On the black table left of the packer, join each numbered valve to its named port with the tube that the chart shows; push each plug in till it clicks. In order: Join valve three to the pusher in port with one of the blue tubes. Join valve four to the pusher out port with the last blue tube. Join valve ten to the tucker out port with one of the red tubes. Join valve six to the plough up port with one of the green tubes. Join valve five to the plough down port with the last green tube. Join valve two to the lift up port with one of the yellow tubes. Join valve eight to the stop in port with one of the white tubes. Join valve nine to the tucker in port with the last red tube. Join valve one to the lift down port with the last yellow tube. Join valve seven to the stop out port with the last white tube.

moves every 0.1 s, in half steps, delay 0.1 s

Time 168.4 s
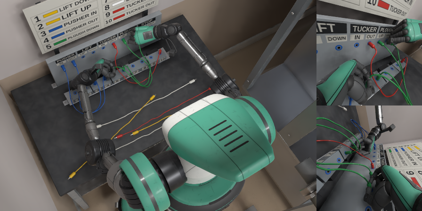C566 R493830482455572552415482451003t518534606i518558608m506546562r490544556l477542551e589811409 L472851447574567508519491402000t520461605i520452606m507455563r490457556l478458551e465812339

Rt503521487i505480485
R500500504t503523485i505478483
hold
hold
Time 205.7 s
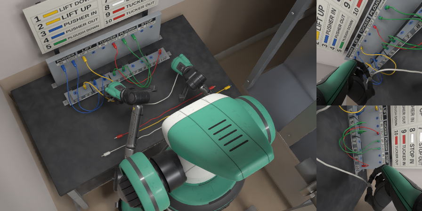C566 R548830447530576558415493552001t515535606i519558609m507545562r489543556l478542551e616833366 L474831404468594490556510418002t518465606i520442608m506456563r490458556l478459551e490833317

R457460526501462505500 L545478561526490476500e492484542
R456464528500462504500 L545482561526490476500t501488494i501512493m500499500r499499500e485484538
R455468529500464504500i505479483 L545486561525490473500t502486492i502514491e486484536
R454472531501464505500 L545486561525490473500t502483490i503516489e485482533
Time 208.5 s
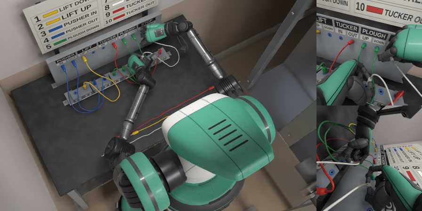C566 R506831486453571552416482448000t515536606i527555608m507545562r490543555l478542550e594812408 L503850466535567565587503451002t518466607i518443609m506455562r490456555l478458550e483820341

Rt506511495i494489492
hold
hold
hold
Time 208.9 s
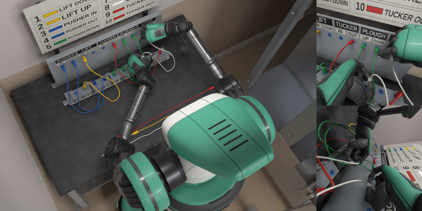C566 R506831486453571552416482448001t518534607i520557609m507545562r490543556l478542551e594812408 L503850466535567565587503451002t518466607i518443609m506455563r490456555l478458550e483820341

Rt504513493i501488492
hold
Ri502489494
hold
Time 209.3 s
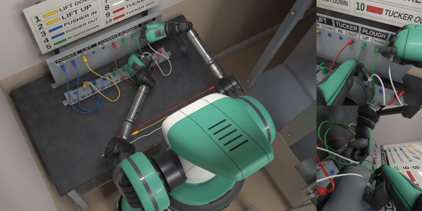C566 R506831486453571552416482448001t521534607i519556608m507545562r490543556l478542551e594812408 L503850466535567565587503451002t518466607i518443609m506455563r490456555l478458550e483820341

hold
Ri498488492
Ri497487491
hold
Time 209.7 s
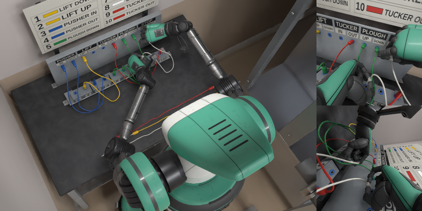C566 R506831486453571552416482448001t521534607i519556608m507545562r490543556l478542551e594812408 L503850466535567565587503451002t518466607i518443609m506455563r490456555l478458550e483820341

Ri502490494
hold
hold
hold
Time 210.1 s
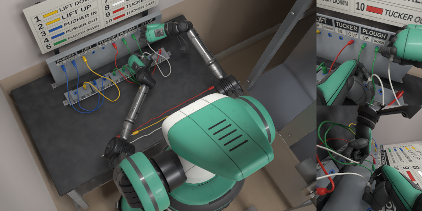C566 R506831486453571552416482448001t522534607i519556608m507545562r490543556l478542551e594812408 L503850466535567565587503451002t518466607i518443609m506455563r490456555l478458550e483820341

hold
R498502499500488500500 L499500495502502501500
R498504499501476503500 L498502492504502505500
R497502501502472504500
R497502501503472502500 L498504499
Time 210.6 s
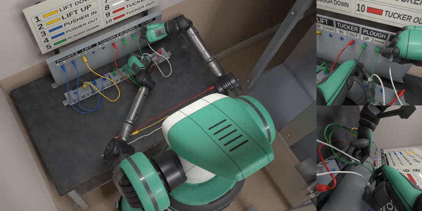C566 R505832486446570547423482439001t522534607i519556608m507545562r490543556l478542551e592810410 L503851465534567566587505450002t518466607i518443609m506455563r490456555l478458550e483820340

R498500499502482501500 L498504499
R500500500 L500506500
Rt499513493 L500506500
L498506499
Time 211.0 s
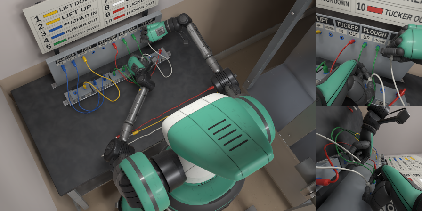C566 R505832486441569542430482431001t522534607i519556608m507545562r490543556l478542551e588806412 L503852465534567566587505450002t518466607i518443609m506455563r490456555l478458550e483821340

L499508497
L498512499t501484491i503514491l500500501
Lt501481489i503516489
Lt501479487i504518487
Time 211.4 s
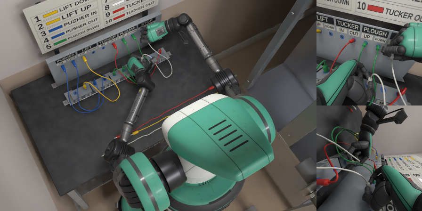C566 R505832485441569542430482431001t521534607i519556608m507545562r490543556l478542551e588806412 L503853465534567566587505450002t519466607i518443609m506455563r490456555l478458551e483821340

Lt502477485i505520485
Lt502475483i504522483
Lt502474482i505523482
hold
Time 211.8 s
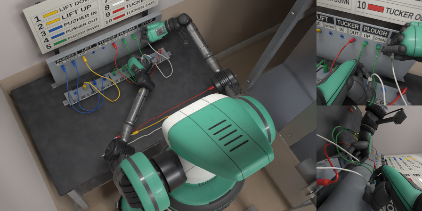C566 R505832485441569542430482431001t521534607i519556608m507545562r490543556l478542551e588806412 L503853465534567566587505450002t519466607i519443609m506455563r490456555l477458551e483821339

R499500502502500501500 L500504500t502474482
R497500505
R494500506
R493500508
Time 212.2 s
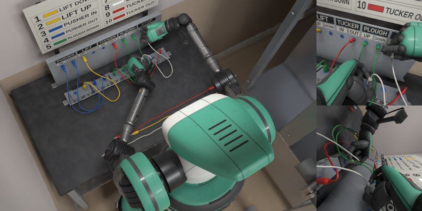C566 R504832486441569542430482431001t521534607i519556608m507545562r490543556l478542551e588805413 L503853465534567566587505451002t519466607i519443609m506455563r490456555l477458551e483821339

R496498507
R499494506
R499494506t499514493i502488493
R497492505t499516491i503486491
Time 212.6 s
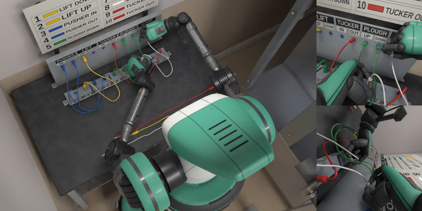C566 R504832487441569542430482431001t522534607i519556608m507545562r490543556l478542551e587804413 L503853465534567566587505451002t519466607i519443609m506455563r490456555l477458551e483821339

R496492502t499519489i502483489
Rt499521487i500482487
Rt499523484i503480485
Rt500525483i505479484
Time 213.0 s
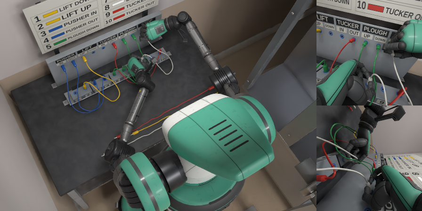C566 R504831487441569542430482431001t522534607i519556608m507545562r490543556l478542551e586804414 L503853465534567566587505450002t519466607i519443609m506455563r490456555l477458551e483821339

R498496503502500501500
Ri505479484
Rt499525482
hold
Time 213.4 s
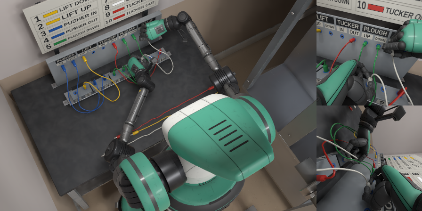C566 R504831487441569543430483431001t523534608i519556608m507545562r490543556l478542551e586804414 L503853465534567566587505451002t519466607i519443609m506455563r490456555l477458551e483821339

R499498502503502502500
R499496502509502505500
R500494504514502508500
R498492508516502509500
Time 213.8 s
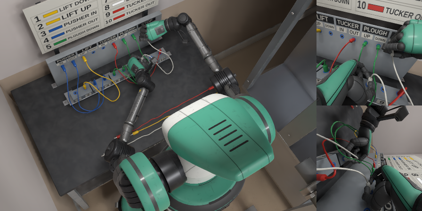C566 R504831488440566546430484431001t523534608i519556608m507545562r490543556l478542551e587805413 L503853465534567566587505450002t519466607i519443609m506455563r490456555l477458551e483821339

R498492508512502507500
hold
hold
hold
